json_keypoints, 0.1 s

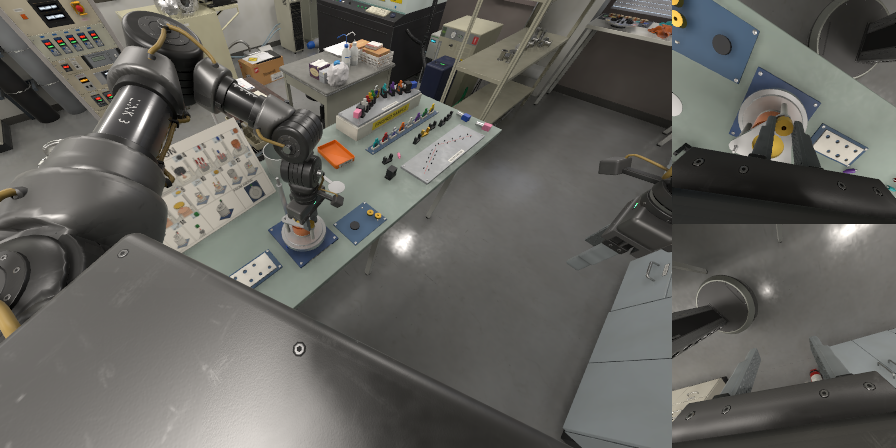R 479 -309 1182, 0 0 -100, 88 -48 0, 69. L 429 256 1000, 1 1 -100, -99 12 -1, 23. Base. Camera 115 30 1546, 51 23 -82, 41 -91 0
{"right": {"points": [479.1, -309.2, 1301.9, 440.2, -287.8, 1181.9, 518.0, -330.8, 1182.0]}, "left": {"points": [428.0, 255.5, 1119.7, 407.3, 258.8, 999.6, 450.2, 253.5, 999.8]}, "base": [0.0, 0.0, 0.000]}

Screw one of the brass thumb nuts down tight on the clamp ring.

{"right": {"points": [479.6, -309.5, 1301.4, 440.6, -288.1, 1181.4, 518.4, -331.1, 1181.4]}, "left": {"points": [428.1, 254.8, 1118.6, 415.4, 264.3, 998.5, 441.6, 245.6, 998.6]}}
